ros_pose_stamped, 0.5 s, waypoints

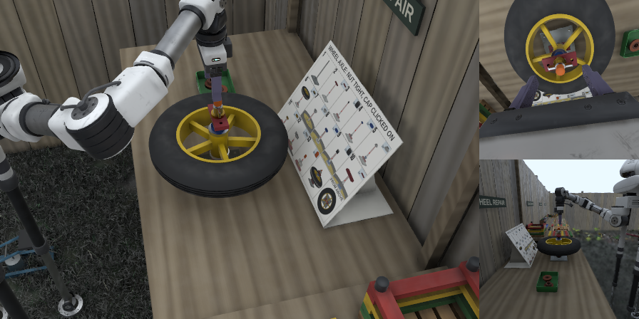R 702 24 1105, 1 0 -100, -5 100 0, 80. Base. Camera 577 -919 1823, 14 69 -71, 98 -19 1
pose: {position: {x: 0.7016, y: 0.0237, z: 1.1049}, orientation: {x: -0.023, y: 1.000, z: 0.002, w: 0.004}}
gripper: {position: 0.0799}
base: {forward: 0.0000, left: 0.0000, turn_left: 0.000}

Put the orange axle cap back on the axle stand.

pose: {position: {x: 0.6656, y: 0.0225, z: 1.1665}, orientation: {x: -0.024, y: 1.000, z: 0.004, w: 0.003}}
base: {forward: -0.0001, left: 0.0000, turn_left: 0.000}
